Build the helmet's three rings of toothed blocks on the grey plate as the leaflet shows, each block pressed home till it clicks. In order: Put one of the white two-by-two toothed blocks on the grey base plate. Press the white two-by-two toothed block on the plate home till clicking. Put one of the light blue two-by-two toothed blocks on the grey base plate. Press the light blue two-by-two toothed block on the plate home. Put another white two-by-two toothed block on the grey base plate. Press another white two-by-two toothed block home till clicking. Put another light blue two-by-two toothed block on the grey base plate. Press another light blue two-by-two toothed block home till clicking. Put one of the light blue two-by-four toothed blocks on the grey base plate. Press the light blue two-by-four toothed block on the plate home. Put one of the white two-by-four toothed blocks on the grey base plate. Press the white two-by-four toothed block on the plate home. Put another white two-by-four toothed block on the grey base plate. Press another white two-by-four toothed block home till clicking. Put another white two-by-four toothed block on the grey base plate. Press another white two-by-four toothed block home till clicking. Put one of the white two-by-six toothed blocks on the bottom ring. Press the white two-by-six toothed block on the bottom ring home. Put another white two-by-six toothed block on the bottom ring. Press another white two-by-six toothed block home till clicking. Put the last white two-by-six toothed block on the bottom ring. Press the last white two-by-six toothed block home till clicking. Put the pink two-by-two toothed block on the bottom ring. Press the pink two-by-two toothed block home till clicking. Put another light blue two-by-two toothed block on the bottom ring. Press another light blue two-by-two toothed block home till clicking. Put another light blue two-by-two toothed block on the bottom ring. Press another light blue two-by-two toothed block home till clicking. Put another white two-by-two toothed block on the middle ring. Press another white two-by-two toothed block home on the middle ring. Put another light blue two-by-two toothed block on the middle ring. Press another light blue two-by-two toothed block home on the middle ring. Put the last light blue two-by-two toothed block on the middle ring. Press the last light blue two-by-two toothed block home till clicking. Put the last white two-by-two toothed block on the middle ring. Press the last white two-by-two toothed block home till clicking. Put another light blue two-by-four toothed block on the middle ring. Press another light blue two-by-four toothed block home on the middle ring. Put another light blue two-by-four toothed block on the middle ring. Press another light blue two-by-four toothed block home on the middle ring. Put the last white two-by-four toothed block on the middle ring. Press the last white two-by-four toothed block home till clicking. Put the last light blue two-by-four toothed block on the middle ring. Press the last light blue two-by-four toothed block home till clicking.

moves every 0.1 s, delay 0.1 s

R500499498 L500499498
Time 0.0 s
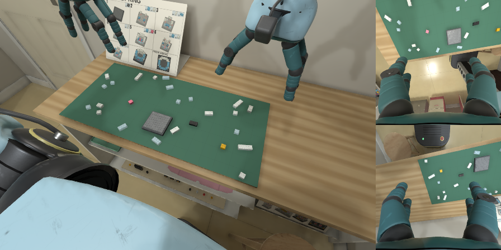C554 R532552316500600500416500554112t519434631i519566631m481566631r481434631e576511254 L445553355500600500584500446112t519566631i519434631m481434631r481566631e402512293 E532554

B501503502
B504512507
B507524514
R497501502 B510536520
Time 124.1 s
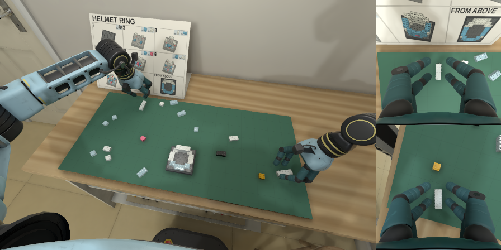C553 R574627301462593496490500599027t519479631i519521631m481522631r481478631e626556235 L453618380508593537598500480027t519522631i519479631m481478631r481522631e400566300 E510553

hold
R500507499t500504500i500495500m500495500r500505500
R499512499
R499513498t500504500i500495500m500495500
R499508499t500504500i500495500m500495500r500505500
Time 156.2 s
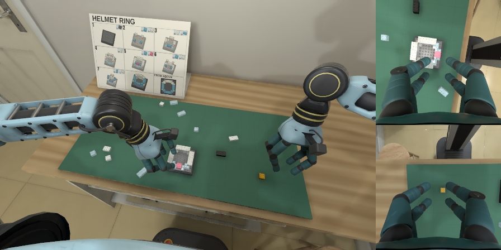C553 R563606296492593463402499519027t519478631i519521631m481522631r481478631e618552259 L481615307538592499496500400027t519521631i519478631m481474634r481522631e389564289 E510553

L430500526500478501500
L429503523500478501500m500501499
L428506520500478501500
L428508517500478501500
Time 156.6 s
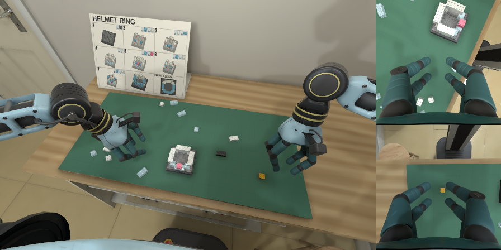C553 R563606297492593463402500519027t519478631i519521631m481522631r481478631e618552259 L458615316537593508521500402027t519521631i519478631m481478631r481522631e377554269 E510553

L428511514500479501500e492481455
L429514510500479501500
L437517507500481500500
L447519504500484500500
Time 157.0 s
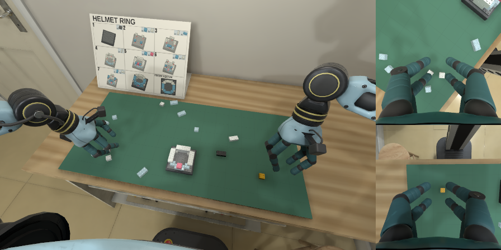C553 R563606297492593463402500519027t519478631i519521631m481522631r481478631e618552260 L434619321534593517545500411027t519521631i519478631m481478631r481522631e374547253 E510553

L463519502500489501500
L478518500
L490514499
L497509499
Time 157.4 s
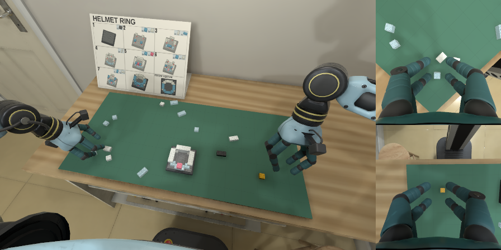C553 R563607297493593463402500519027t519478631i519521631m481522631r481478631e618553260 L422626323532593520555499417027t519521631i519478631m481478631r481522631e374544248 E510553

L500504499
hold
hold
hold
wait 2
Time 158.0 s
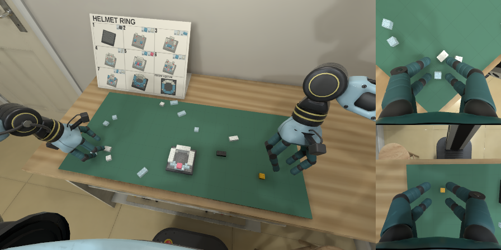C553 R563607297493593463402500519027t519478631i519521631m481522631r481478631e618552260 L421627323531593520555500417027t519521631i519478631m481478631r481522631e373545248 E510553

hold
L501499499
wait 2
L500506499501501500500t500495500i500504500m500504500r500495500
L500511499501503500500
L500512499t500494500i500504500m500504500
L500508499500502500500t500494500i500504500m500504500r500495500
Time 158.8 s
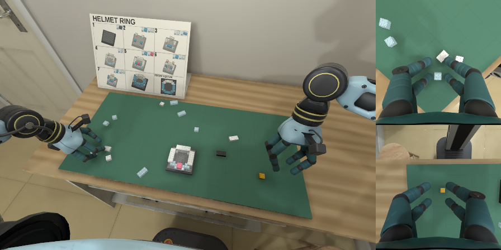C553 R563607297493593463402500519027t519478631i519521631m481522631r481478631e618553260 L421630323532593520554500416020t519517631i519481631m481481631r481518631e373545249 E510553

L500504499t500494500i500504500m500504500r500496500
L500501499t500494500i500504500m500504500r500496500
Lt500494500i500504500m500504500r500495500
Lt500494500i500504500m500499500
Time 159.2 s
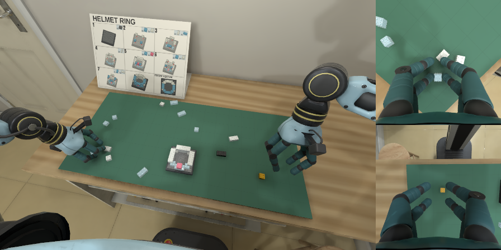C553 R563607297493593463402500519027t519478631i519521631m481522631r481478631e618552260 L421631323532593520553500415009t519510631i519485631m481484631r481515631e373545250 E510553

Lt500495500i500504500m500499500r500501500
Li500504501r500501500
Li500504501
Li500505500
Li500506500
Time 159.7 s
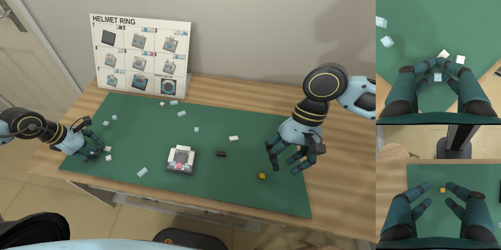C553 R563607297493593463402500519027t519478631i519521631m481522631r481478631e618553260 L421631323532593520553500415000t519505632i519490632m481484631r481515631e373545250 E510553

Lt500496498i500505497m500505498r500495498
Lt500495498i500505497m500506498r500494498
hold
L500498499
L500494499
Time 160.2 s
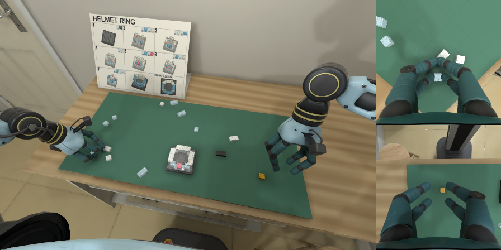C553 R563607297493593463402500519027t519478631i519521631m481522631r481478631e618552260 L421631323532593520553500415000t519504631i519491631m481485631r481513631e373545250 E510553

L502489499
L505483498500501500500
L515478496500504500500
L530475492500509500500
